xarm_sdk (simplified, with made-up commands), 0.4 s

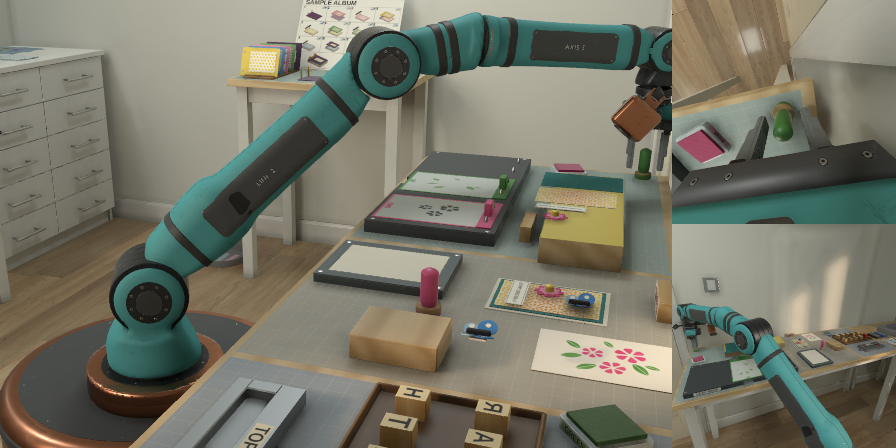R 194 979 33, 0 0 -100, 62 79 0, 46. Base. Camera 1437 -98 422, -90 30 -32, 32 95 0
arm.set_servo_cartesian([194.0, 978.7, 32.6, -179.9, 0.2, 141.8])
arm.set_gripper_position(354)
base.move(0.0, 0.0, 0.0)

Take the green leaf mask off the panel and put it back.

arm.set_servo_cartesian([193.5, 978.9, 51.0, -179.9, 0.2, 141.8])
